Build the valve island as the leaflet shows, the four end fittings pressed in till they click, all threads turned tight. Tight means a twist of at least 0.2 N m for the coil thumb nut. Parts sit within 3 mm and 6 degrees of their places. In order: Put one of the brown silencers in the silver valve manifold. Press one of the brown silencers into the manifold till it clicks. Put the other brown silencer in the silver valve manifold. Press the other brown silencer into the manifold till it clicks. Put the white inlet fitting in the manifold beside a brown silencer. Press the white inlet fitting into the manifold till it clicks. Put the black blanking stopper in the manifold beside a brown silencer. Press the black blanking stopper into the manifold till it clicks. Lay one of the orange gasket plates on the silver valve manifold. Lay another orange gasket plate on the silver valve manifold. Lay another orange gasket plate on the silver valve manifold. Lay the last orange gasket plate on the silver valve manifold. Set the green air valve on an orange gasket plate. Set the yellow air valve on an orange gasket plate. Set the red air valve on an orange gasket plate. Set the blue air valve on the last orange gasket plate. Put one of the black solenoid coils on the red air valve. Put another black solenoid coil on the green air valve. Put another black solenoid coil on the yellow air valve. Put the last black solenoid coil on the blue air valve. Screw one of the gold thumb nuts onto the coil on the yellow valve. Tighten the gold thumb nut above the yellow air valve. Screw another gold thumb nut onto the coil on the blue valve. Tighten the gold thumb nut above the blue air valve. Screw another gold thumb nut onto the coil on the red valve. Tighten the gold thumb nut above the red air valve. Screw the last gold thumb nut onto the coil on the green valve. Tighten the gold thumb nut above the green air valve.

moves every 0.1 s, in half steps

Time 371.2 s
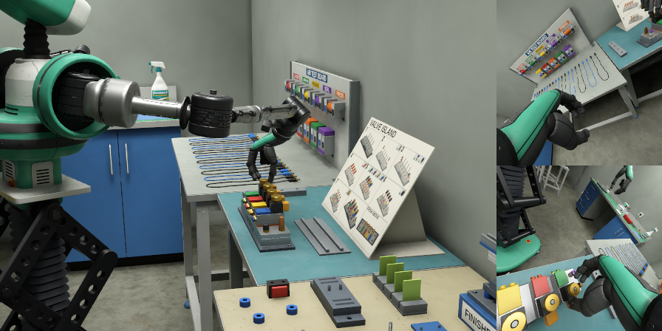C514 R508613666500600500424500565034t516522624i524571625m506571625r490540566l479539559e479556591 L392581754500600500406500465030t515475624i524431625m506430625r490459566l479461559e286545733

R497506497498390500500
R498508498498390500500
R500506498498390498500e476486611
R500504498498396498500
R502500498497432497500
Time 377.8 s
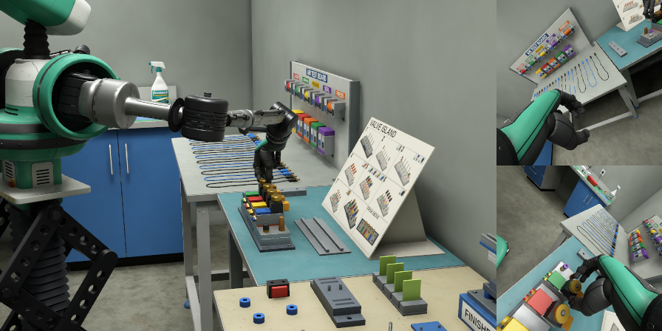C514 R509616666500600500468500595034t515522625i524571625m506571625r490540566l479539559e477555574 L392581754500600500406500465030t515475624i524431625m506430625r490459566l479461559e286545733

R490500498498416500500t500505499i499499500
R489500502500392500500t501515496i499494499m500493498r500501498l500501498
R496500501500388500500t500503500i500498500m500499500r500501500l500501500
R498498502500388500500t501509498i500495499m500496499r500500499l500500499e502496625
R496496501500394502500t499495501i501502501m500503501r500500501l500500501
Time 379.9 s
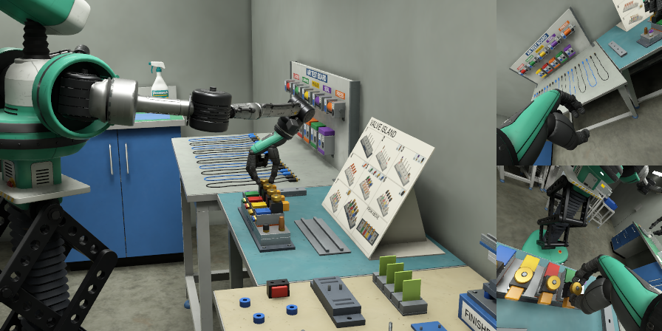C514 R509615665501600500401501513019t515527625i524561626m507563626r490540566l478539559e478556608 L392581754500600500406500465030t515475624i524431625m506430625r490459566l479461559e286545733

R502502500500568500500t502525492i498489495m499488494r500500497
R502500500502586500500t503526491i497486495m499486494l501500497e507502399
R502500500502590500500i497486495r500500497
R502500500502592500500r500500497l500500498
R503500503502592500500m500485494l500500498
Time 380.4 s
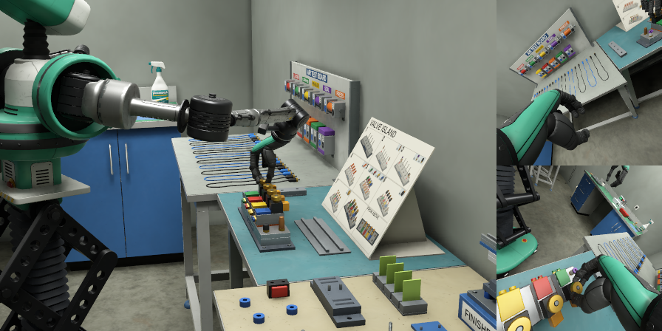C514 R508615665500600499436501576016t515530624i524560625m506562625r490540561l479540556e479557586 L392581754500600500406500465030t515475624i524431625m506430625r490459566l479461559e286545733

R503500503502592498500r500500497l500501498e486484411
R504500501500592498500
R504500501500592498500t501525491m498487494r500501497l500501498
R506500501502592500500
R506500501502590498500
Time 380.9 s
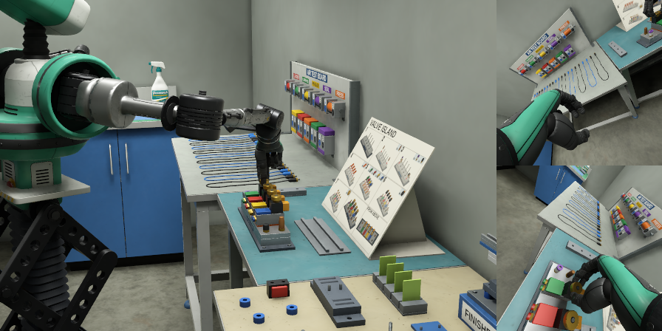C514 R508615666500600499501501600016t515529624i524560625m506561625r490541558l479541553e475553568 L392581754500600500406500465030t515475624i524431625m506430625r490459566l479461559e286545733

R506500501500588498500r499501498l500501498
R506500499500586498500
R508500500500588498500
R508500500500590498500e507498516
R509498498500592498500t505526490i498488495r500501500
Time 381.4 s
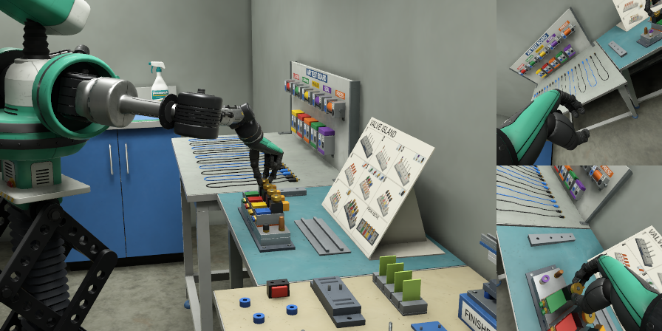C514 R508615666499600500569500572016t512529624i523558625m505562625r490542556l478542551e474552566 L392581754500600500406500465030t515475624i524431625m506430625r490459566l479461559e286545733

R509498498498592500500
R509500496498592500500
R507498495498592500500t509526490i498491496m500485493
R507498495498594498500e516508577
R507498495498594498500t513526491
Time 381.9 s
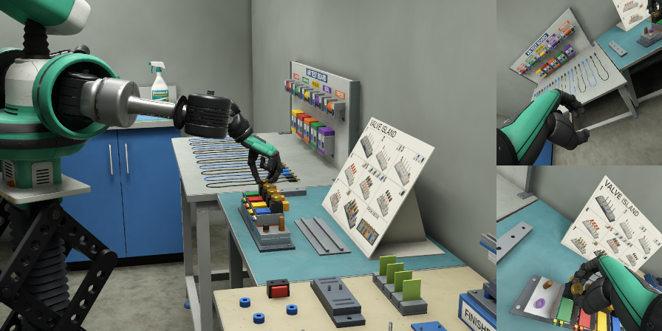C514 R509615667499600501600501495014t507530623i525556624m506562625r490542556l478542551e478555580 L392581754500600500406500465030t515475624i524431625m506430625r490459566l479461559e286545733

R505498495496592499500
R503498495496566499500t516526491i497492497
R504498493498532500500t518527491
R504498493498510500500
Rt520527490m498484492
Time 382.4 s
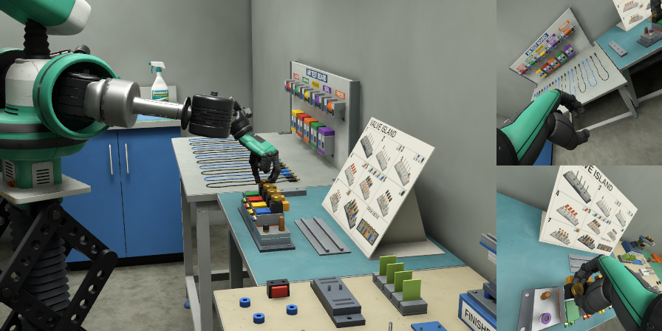C514 R510615667500600501592500460014t506530623i524556624m507562625r490542556l478542551e479557591 L392581754500600500406500465030t515475624i524431625m506430625r490459566l479461559e286545733

R502498492
Rt514517496i498495498m499490496
Rt502503500i500499500m501498500
Rt499499500i500501500m501501500
Rt499499500m501502500
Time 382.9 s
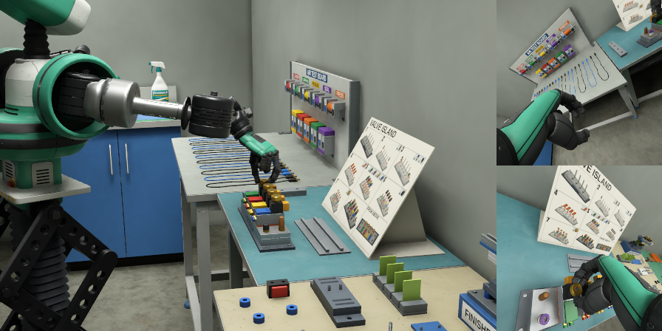C514 R510615666500600500591500460018t506527624i525558625m506562625r490542556l478542551e479557591 L392581754500600500406500465030t515475624i524431625m506430625r490459566l479461559e286545733

Rt499499499i500501499m501504500
Rt500499499i500502499m501504500
Rt503495500i500509500m500506500r500499502l500499502
Rt507496501i499510501r500499504l501497503
R500498500t508498501r500497505l501498505
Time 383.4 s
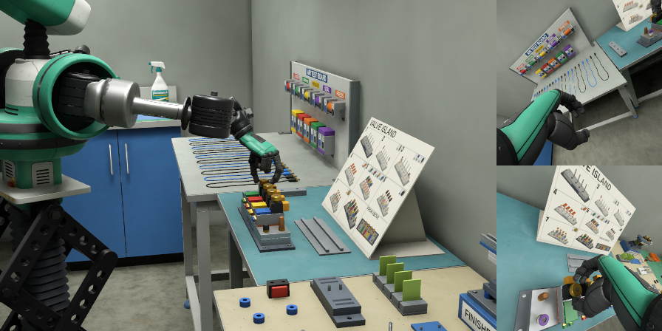C514 R510615666500600500591500459031t510522624i524567625m506569625r490541559l478540553e479557591 L392581754500600500406500465030t515475624i524431625m506430625r490459566l479461559e286545733

Rt506501501r500499506l500499503
Rl500500502
Rr500501503l500500502
Rt501501500r500500502
Rr500500502
R500490500l501500502
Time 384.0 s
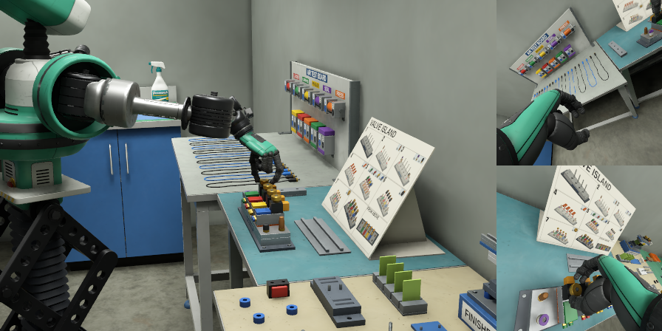C514 R510615666500600500591500459031t514523625i524569625m506570625r490540565l478539557e479557591 L392581754500600500406500465030t515475624i524431625m506430625r490459566l479461559e286545733

R500472500
R497450495500492500500
R489436485500474500500l500500501
R480430471500452500500
R470436457500430502500e485464397
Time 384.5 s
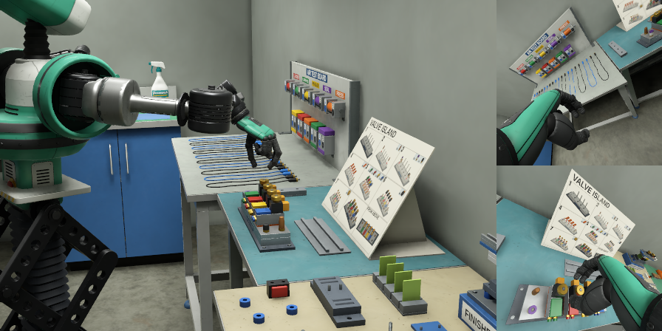C514 R507602662500600500598500481030t515524625i524569625m506570625r490540566l479539559e479553583 L392581754500600500406500465030t515475624i524431625m506430625r490459566l479461559e286545733

R466446450500418502500e471468375
R462450447500412502500e458472372
R462450447500412500500
R464450449500412500500
R465450452502414502500
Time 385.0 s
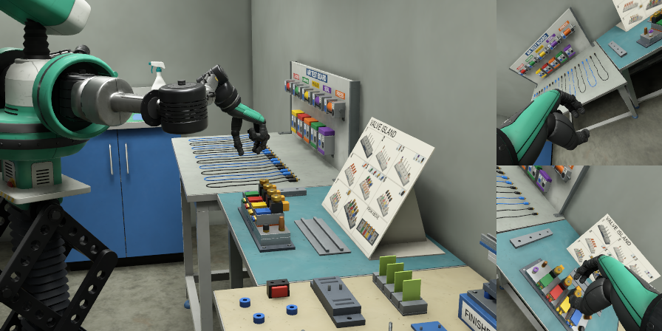C514 R498589649501600499585500553030t515524624i524569625m506570625r490540566l479539560e468546553 L392581754500600500406500465030t515475624i524431625m506430625r490459566l479461559e286545733

R467452454502418502500
R470458457502428500500
R478468469502444500500
R486478481500464502500
R496490491500482502500
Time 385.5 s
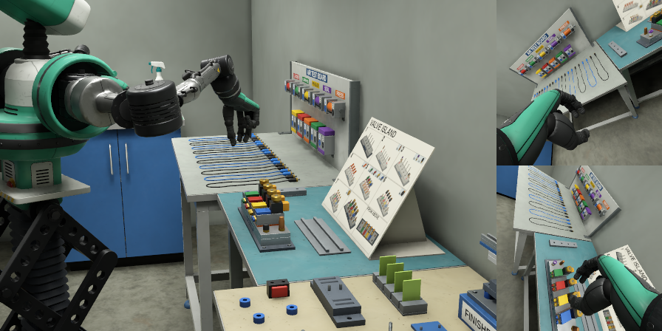C514 R492581641501600500551500586030t515524624i524569625m506570625r490540566l479539560e456544539 L392581754500600500406500465030t515475624i524431625m506430625r490459566l479461559e286545733

hold
R502500500
hold
hold
hold
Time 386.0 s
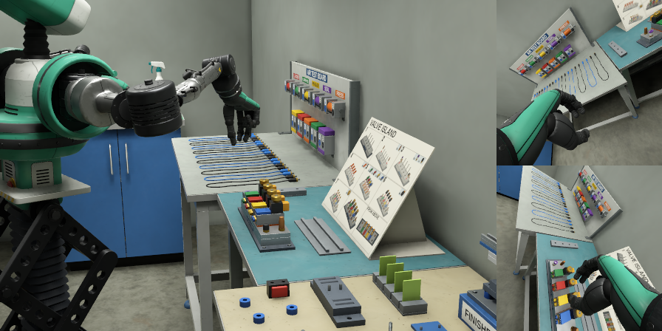C514 R492581641500600500548500588030t515524624i524569625m506570625r490540566l479539560e456544539 L392581754500600500406500465030t515475624i524431625m506430625r490459566l479461559e286545733

hold
hold
hold
hold
hold
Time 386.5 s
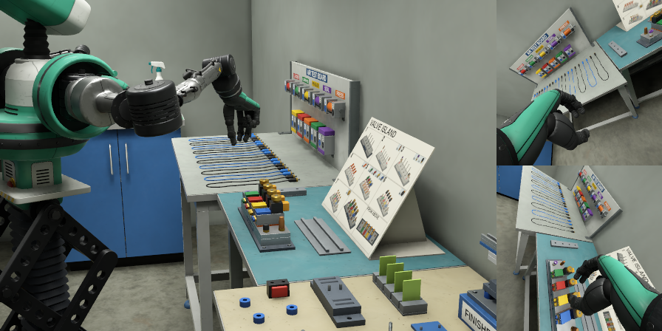C514 R492581641500600500548500587030t515524624i524569625m506570625r490540566l479539560e456544539 L392581754500600500406500465030t515475624i524431625m506430625r490459566l479461559e286545733

done
